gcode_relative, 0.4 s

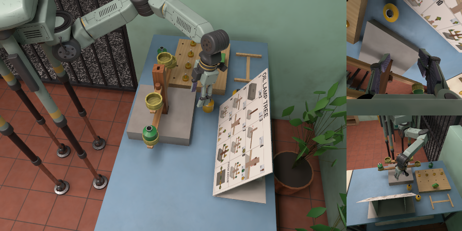R 708 -284 187, -20 -5 -98, 24 -97 0, 68. Base. Camera 518 -952 1033, 8 57 -82, 98 -18 -4

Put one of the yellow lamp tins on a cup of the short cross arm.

G91 G1 X45.1 Y41.4 Z-32.4 A0.0 B0.3 C15.8 S68.5
